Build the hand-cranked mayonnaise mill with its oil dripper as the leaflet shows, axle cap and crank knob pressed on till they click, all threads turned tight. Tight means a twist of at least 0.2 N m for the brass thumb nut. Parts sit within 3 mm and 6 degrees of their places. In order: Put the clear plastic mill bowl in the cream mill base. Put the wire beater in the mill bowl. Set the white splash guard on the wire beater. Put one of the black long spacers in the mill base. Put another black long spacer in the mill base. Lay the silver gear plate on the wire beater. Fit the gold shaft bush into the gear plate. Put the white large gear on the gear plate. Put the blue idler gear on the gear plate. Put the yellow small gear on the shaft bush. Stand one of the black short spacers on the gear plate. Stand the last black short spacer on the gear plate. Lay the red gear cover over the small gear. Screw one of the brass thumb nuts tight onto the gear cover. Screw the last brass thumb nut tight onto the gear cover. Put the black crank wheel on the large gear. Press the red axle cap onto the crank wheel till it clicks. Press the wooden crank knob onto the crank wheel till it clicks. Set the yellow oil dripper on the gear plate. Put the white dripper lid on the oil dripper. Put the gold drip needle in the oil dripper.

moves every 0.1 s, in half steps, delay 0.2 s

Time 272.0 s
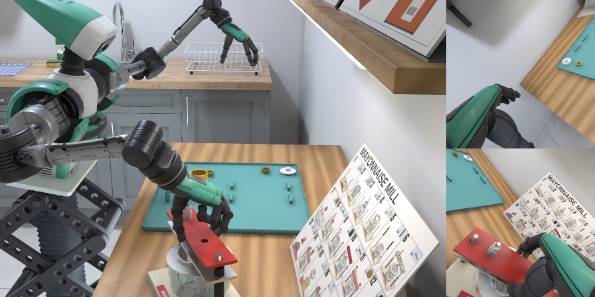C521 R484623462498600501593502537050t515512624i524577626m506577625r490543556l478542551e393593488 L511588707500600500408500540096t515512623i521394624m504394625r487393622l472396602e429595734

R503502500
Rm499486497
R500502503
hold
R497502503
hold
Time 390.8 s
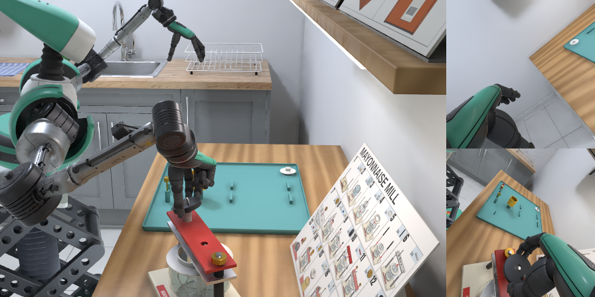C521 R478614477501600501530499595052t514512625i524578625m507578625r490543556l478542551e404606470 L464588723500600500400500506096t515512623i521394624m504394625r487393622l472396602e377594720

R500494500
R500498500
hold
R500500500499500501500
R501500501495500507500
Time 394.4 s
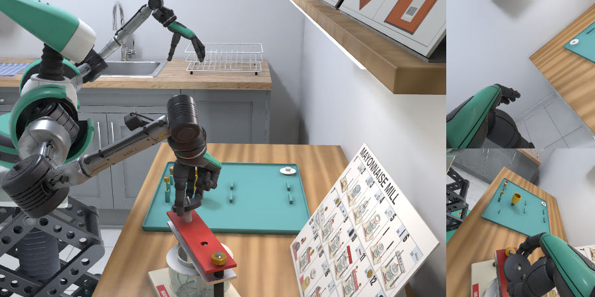C521 R478614477489599494530509595052t515512624i524579626m507579625r490543556l478542551e408602470 L464588723500600500400500506096t515512623i521394624m504394625r487393622l472396602e377594720

hold
hold
hold
R497504500
Rt501512499i500494499m500495498
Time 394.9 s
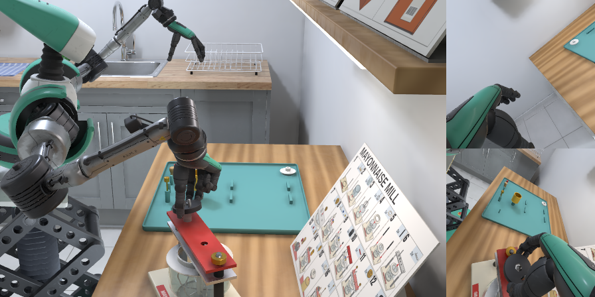C521 R478616477489599494530509595052t515512624i524578626m506578625r490543556l478542551e407602470 L464588723500600500400500506096t515512623i521394624m504394625r487393622l472396602e377594720

Rt500504500i500498500m500498500
Rt500499500i500501500m500501500
Ri500502500m500501500
Rt501499500i500502500m500502500
Rt501498500i500503500m500502500
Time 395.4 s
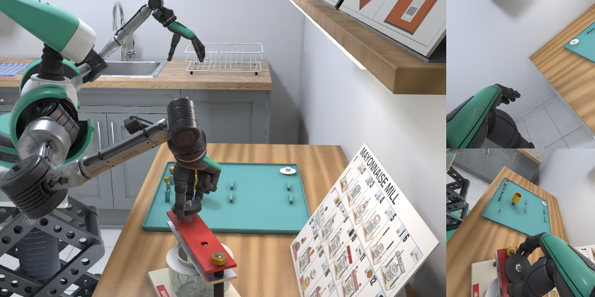C521 R478616477489599494530509595055t514510624i524579626m506580625r490543556l478542551e407602470 L464588723500600500400500506096t515512623i521394624m504394625r487393622l472396602e377594720

Rt501494500i500506500m500506500r500499501l500499501
Ri500507500m500507500r500500503l501497503
Rt500497500r500499504l501497504
Rl501499505
Rt500501500r500497504l500500503
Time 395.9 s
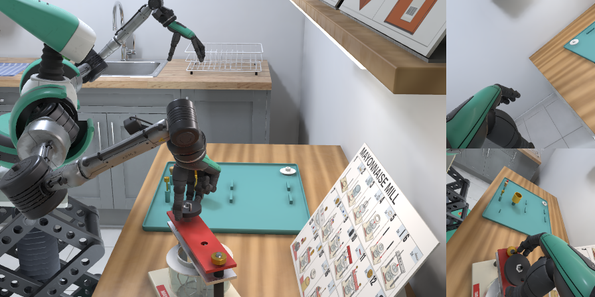C521 R478616477489599494530509595067t515505624i524587626m506587625r490542558l478540553e407602470 L464588723500600500400500506096t515512623i521394624m504394625r487393622l472396602e377594720

Rr500498504l500499503
Rl500499502
Rr500500502l500500502
Rr500500502
R500496500l501500501
R500484500
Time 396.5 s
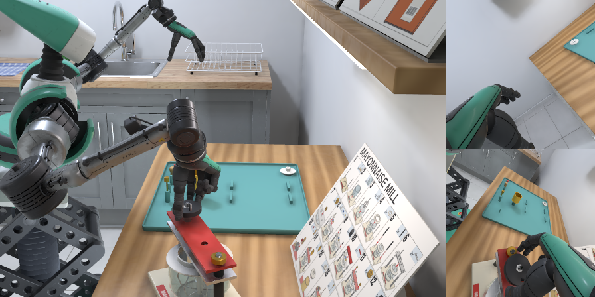C521 R478616477489599494530509595068t515506624i524588626m506588625r490540564l478539558e407602470 L464588723500600500400500506096t515512623i521394624m504394625r487393622l472396602e377594720

R500470500
R500464500
R500466500
R500478500
hold
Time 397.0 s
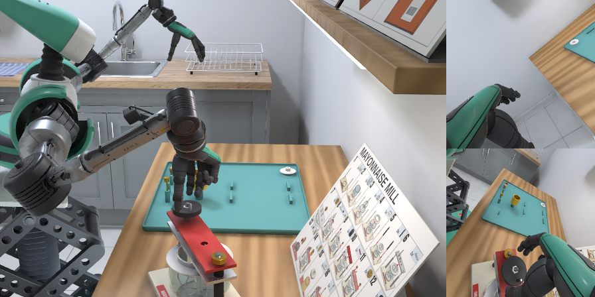C521 R478610477489599494530509595068t515506624i524588626m506588625r490540565l479539559e409601470 L464588723500600500400500506096t515512623i521394624m504394625r487393622l472396602e377594720

hold
hold
R500502518t500506500i500495500m500494500
R504502540500504500500t500511500i500489500m500489500
R505506565501508499500t500512500i500489500m500488500
R507510583500510497500t500511500i500488500m500488500
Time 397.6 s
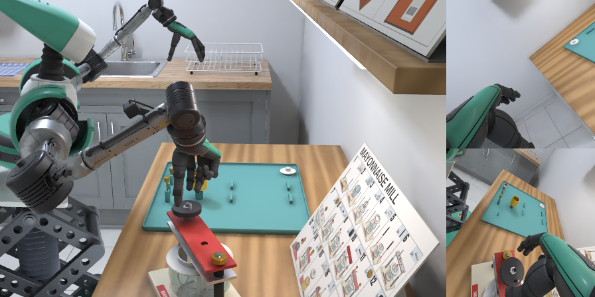C521 R478609477489599494530509595067t515506624i524588626m506588625r490540565l479539559e410600470 L464588723500600500400500506096t515512623i521394624m504394625r487393622l472396602e377594720

R505518595500510497500t500510500i500488500m500488500
R504524604501512499500t500509500i500494500m500495500
R503528608503512497500t500503500i500494500m500495500
R501528609503512497500t500503500
R500528608503512497500t500502499i500497499m500498499
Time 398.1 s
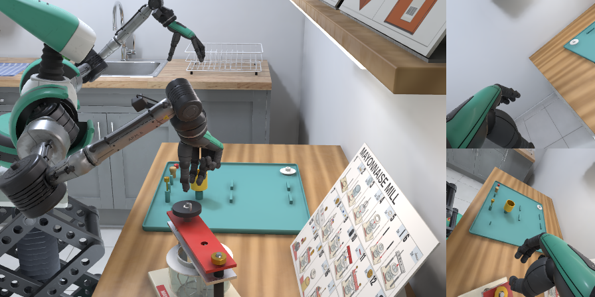C521 R479612499490599495538509592030t515524625i524569626m506568625r490540565l479539559e406602470 L464588723500600500400500506096t515512623i521394624m504394625r487393622l472396602e377594720

R497528607503514497500t500512497i499494498m500495498r500501499l500501499
R497528607502514496500t500501500i500499500m500500501r500501501l500500501
R496528609502512496500t500507499i499496500m500497500r500501499l500500499
R494528607502512496500t500496501i500503501m500502501r500500501l500500501
R493528609503512497500
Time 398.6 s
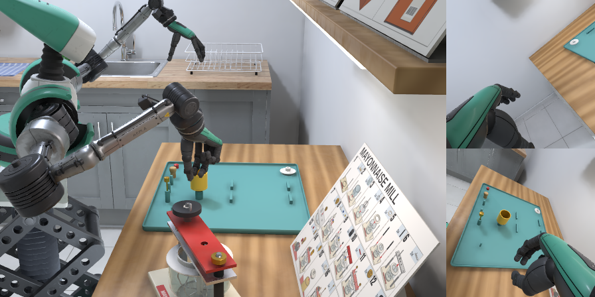C521 R480619523491600496547508588017t515531623i523563624m506564624r490540565l479539559e406601470 L464588723500600500400500506096t515512623i521394624m504394625r487393622l472396602e377594720

R491528607503512497500
R489528607502512496500
R486528607502514496500
R484528608502514496500
R484528608503512497500
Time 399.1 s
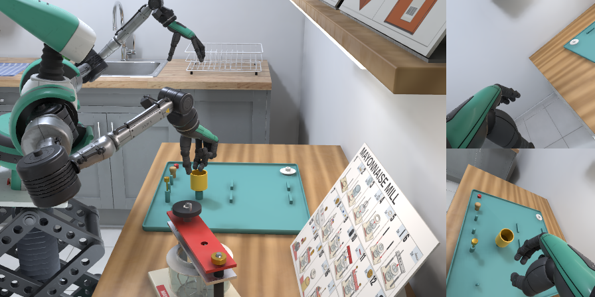C521 R478626551493600497556506582022t515529624i523565625m506566625r490540566l479539560e416597472 L464588723500600500400500506096t515512623i521394624m504394625r487393622l472396602e377594720

R483528607503512497500e583474541
R482528605502512496500e586472554
R479528605502512496500e589468566
R476530605500512497500
R476528605500512497500
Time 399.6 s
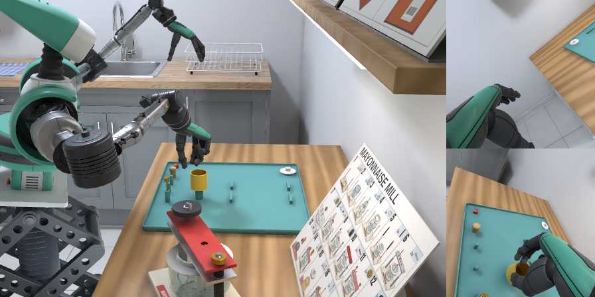C521 R474634581495600499566504575023t515528624i523566625m506566625r490540566l479539560e435591481 L464588723500600500400500506096t515512623i521394624m504394625r487393622l472396602e377594720

R476528605502512496500
R475530603502514496500
R472530603502514496500e566488618
R470528602503512497500e551490626
R472528592501510499500
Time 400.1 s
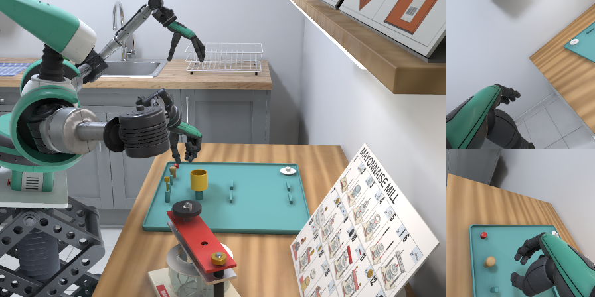C521 R468642607498600499574503567023t515528624i523566625m506566625r490540566l479539560e457586506 L464588723500600500400500506096t515512623i521394624m504394625r487393622l472396602e377594720

R474530579500510497500
R481526560500508497500
R488518540
R493508519501502499500
hold
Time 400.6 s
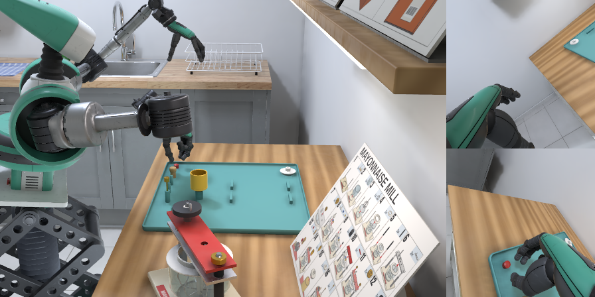C521 R462649628499600499580501560023t515528624i523566625m506566625r490540566l479539560e467586533 L464588723500600500400500506096t515512623i521394624m504394625r487393622l472396602e377594720

hold
hold
R501512499
R500526497
R500532497
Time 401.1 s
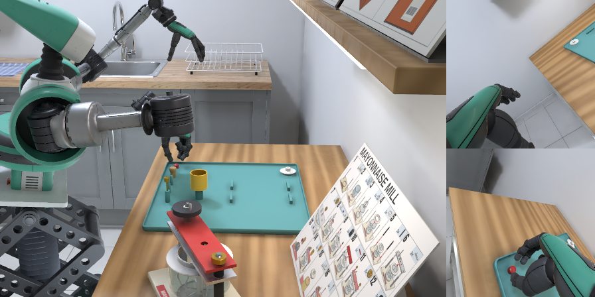C521 R461650632500600500581500559023t515528624i523566625m506566625r490540566l479539560e467587536 L464588723500600500400500506096t515512623i521394624m504394625r487393622l472396602e377594720

R499526499
R500514500e501502504
Re500496503
hold
hold
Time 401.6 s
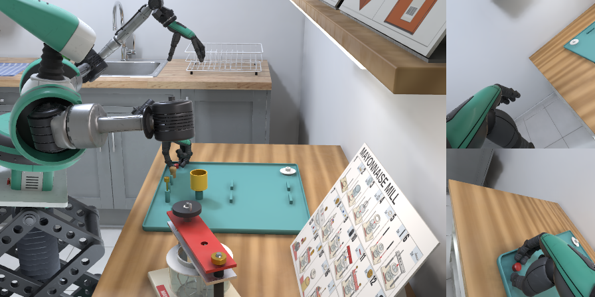C521 R461656631500600500581500559022t515528624i523565625m506566625r490540566l479539560e467590537 L464588723500600500400500506096t515512623i521394624m504394625r487393622l472396602e377594720

R499502499
hold
Rt500504500i500495500m500495500
R500502500
Ri500494500m500495500
Rt500503501i500494500m500495500
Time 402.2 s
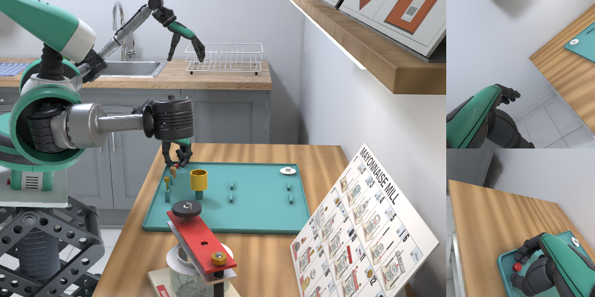C521 R461656631500600500581500559021t515529624i523565626m506565625r490540566l479539560e467589537 L464588723500600500400500506096t515512623i521394624m504394625r487393622l472396602e377594720

Ri500494500m500495500
Rt499504500i500494499m500495500
Rt500502499i500498499m500499499
Rt500506498i499496498m500498498r500500499l500500499
Rt501511497i499495498m499496498r500500497l500500497
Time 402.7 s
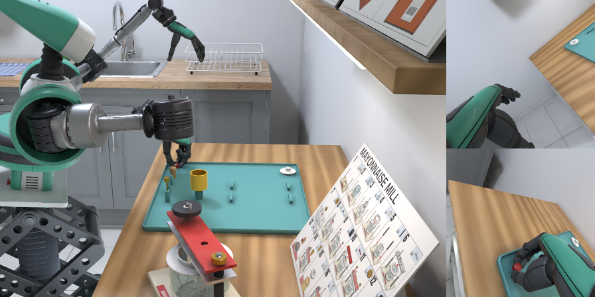C521 R461656632500600500581500559010t515533625i524558626m507558626r490540566l479539560e467589537 L464588723500600500400500506096t515512623i521394624m504394625r487393622l472396602e377594720

Rt501512496i499494498m499495498l501500497
Rr500500497
Ri499494498r499500497l501501497
hold
Rt501511497r500500497l500500498
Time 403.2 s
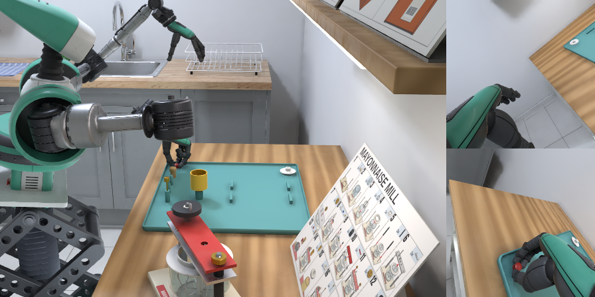C521 R461656632500600500581500559008t515535624i524557625m506557625r491540563l479539557e467589537 L464588723500600500400500506096t515512623i521394624m504394625r487393622l472396602e377594720

Ri498494498r500501497l500500498
R500492500
R501474499
R511460485r500501498l500501498
R523456460
